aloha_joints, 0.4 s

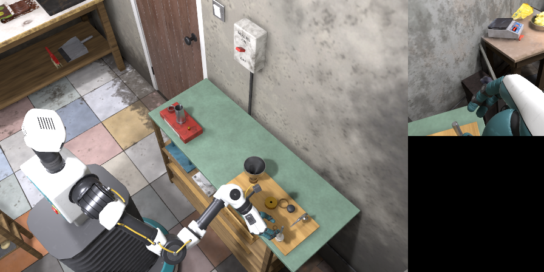R joints 16 49 88 -7 -94 137, 431 -674 165, 53 -47 -71, -66 -75 0, 29, tips 15 25 125, 24 69 126, 6 69 125, -10 40 66, -22 39 60. Torso joints 337. Base. Camera -76 -873 1496, 40 43 -81, 66 -75 -7
[0.271, 0.853, 1.545, -0.129, -1.647, 2.395, 0.31, 0.015, 0.025, 0.125, 0.024, 0.069, 0.126, 0.006, 0.069, 0.125, -0.010, 0.040, 0.066, -0.022, 0.039, 0.060, 0.337, 0.000, 0.000, 0.000]

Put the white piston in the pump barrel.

[0.361, 0.770, 1.373, -0.218, -1.529, 2.358, 0.31, 0.015, 0.024, 0.125, 0.024, 0.069, 0.126, 0.006, 0.069, 0.125, -0.010, 0.040, 0.066, -0.021, 0.039, 0.059, 0.337, 0.000, 0.000, 0.000]
